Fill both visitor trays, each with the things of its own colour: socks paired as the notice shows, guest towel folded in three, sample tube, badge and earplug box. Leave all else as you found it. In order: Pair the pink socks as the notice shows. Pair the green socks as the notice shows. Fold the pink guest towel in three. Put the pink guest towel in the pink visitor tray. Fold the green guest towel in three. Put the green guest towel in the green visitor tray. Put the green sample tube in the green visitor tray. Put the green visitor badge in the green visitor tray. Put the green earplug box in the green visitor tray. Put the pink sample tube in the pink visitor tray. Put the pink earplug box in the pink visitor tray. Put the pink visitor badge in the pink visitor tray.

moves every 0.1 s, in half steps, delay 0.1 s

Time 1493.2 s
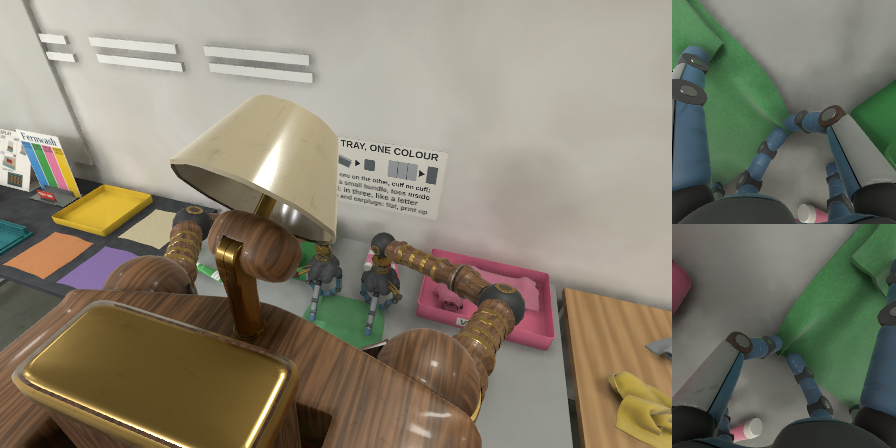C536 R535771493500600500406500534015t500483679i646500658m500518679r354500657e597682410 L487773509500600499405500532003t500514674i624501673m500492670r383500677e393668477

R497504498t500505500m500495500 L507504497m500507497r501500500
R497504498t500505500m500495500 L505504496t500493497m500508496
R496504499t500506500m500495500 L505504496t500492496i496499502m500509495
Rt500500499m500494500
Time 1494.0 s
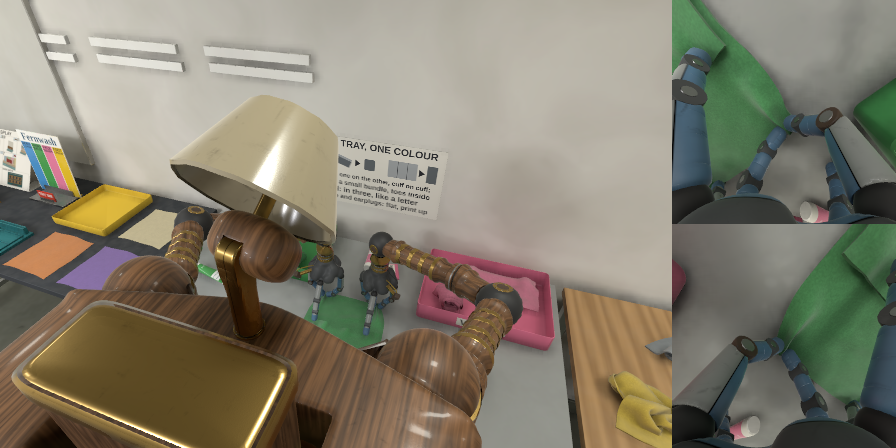C536 R534771494500600500406500534002t500488680i646500658m499510680r354500657e596682411 L488772508500600500405500532002t500513675i623501674m500491673r384500677e394668477

Rt500518490i492500506m501478485r507500506 Li496499502
Ri492500506r508500506 Li496499502m500510494
Ri492500506r508500506
Ri492500505r508500506 Li496499502
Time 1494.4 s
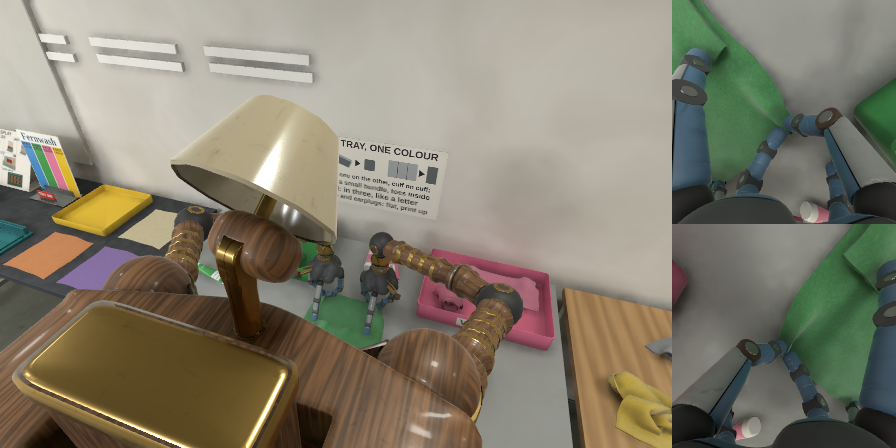C536 R534771493500600500406500534001t500491679i637500665m499512679r363500664e596682411 L488772508500600500405500532002t500513675i622501674m500491673r384500677e394668477

Ri492500505r508500505
Ri492500505r508500505
Ri492500505r508500505
Ri492500505r508500505 Li496499502
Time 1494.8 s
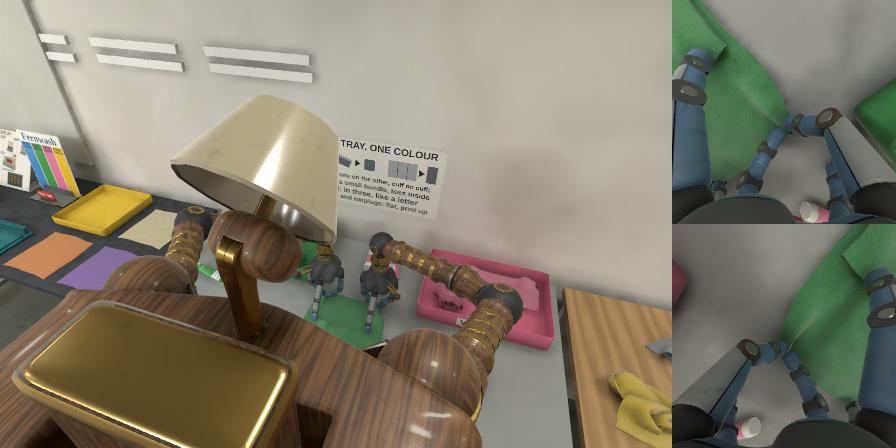C536 R534771493500600500406500534001t500491679i627500671m499512679r372500671e596682411 L488772508500600499405500532002t500513675i622501674m500491673r384500677e394668477

Ri492500504r508500504
hold
R500502497i496500502r504500502 L500500497
R498498496i496500501r504500502 L500496497
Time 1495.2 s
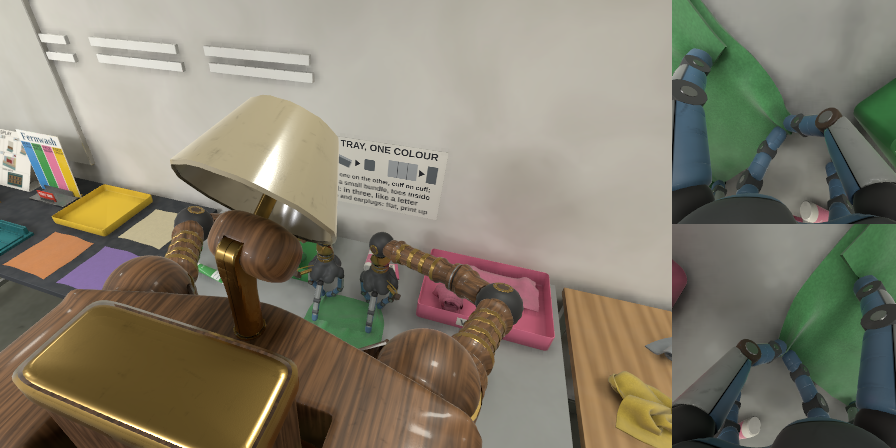C536 R534771493500600500406500534001t500491679i619500676m499512679r381500676e596682411 L488772508500600499405500532002t500513675i622501675m500491673r384500677e394668477

R499492494i497500501r503500501 L499488494t500492495i496499502
R499484492 L497480493
R498478489 L495474489503500500500i497500501
R498474486 L496470485503500500500i498500501
